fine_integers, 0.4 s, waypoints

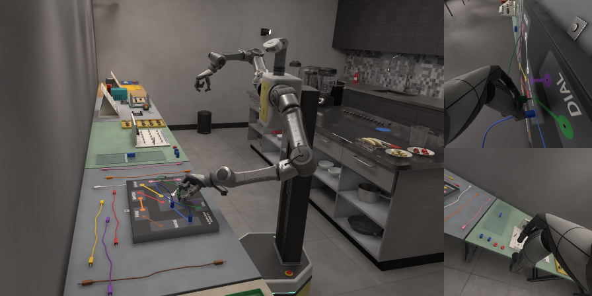R 463 -369 406, -1 7 -100, 100 9 0, 14, tips 16 29 122, 18 72 124, 7 47 80, -11 43 72. L 577 501 76, 76 32 -57, -49 85 -18, 1, tips 18 -38 122, 20 -61 123, 7 -49 67, -11 -47 60. Base. Camera 510 1853 759, -8 -94 -32, -100 7 4
46294,-36932,40618,-20827,-22796,-725,1448,1615,2903,12205,1777,7238,12374,656,4704,8033,-1083,4323,7157,57710,50062,7602,-6544,20775,1026,103,1761,-3772,12159,1960,-6101,12335,682,-4888,6714,-1079,-4700,6013,0,0,0

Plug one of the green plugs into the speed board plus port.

46284,-36933,40621,-20819,-22788,-733,1470,1582,2858,12217,1751,7188,12376,696,4713,8030,-1084,4326,7128,57698,50090,6751,-6519,20814,1095,0,1862,-5281,11561,2181,-4690,11625,684,-4886,6723,-1078,-4697,6021,6,-8,1
